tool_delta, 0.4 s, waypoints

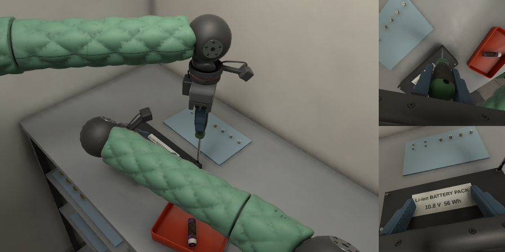R -62 642 633, 53 65 54, 71 0 -70, 100. L 46 507 584, 0 100 0, -18 0 -98, 32. Base. Camera 698, 2 67 74, 100 -4 0

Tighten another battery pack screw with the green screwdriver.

R496500504500499500500 L500500504500500603469 B500500500
